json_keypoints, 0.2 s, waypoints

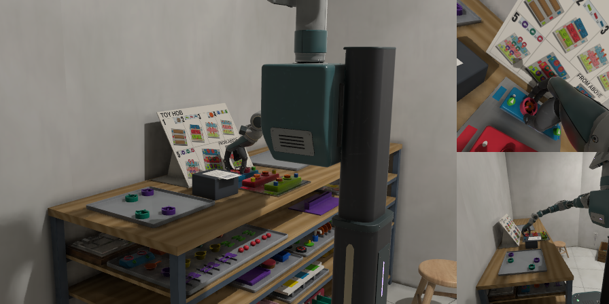R 575 -444 45, -1 0 -100, 100 4 -1, 33, tips 14 22 124, 24 70 125, 6 69 125, -10 42 56, -22 42 51. Base. Camera -500 1061 484, 58 -79 -20, -80 -59 0
{"arm": {"points": [575.9, -444.0, 165.4, 548.6, -445.4, 45.6, 601.8, -443.5, 45.3], "thumb": [14.4, 21.6, 124.2], "index": [24.0, 70.3, 125.2], "middle": [5.7, 69.5, 124.8], "ring": [-10.0, 42.3, 56.2], "little": [-21.7, 41.7, 51.2]}, "base": [0.0, 0.0, 0.000]}

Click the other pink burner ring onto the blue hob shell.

{"arm": {"points": [575.0, -444.0, 158.7, 554.8, -445.2, 38.9, 593.2, -443.8, 38.5], "thumb": [18.5, 56.4, 112.2], "index": [21.9, 51.3, 120.2], "middle": [5.7, 53.5, 118.7], "ring": [-10.2, 42.4, 55.8], "little": [-21.0, 40.8, 52.0]}, "base": [0.0, 0.1, 0.000]}
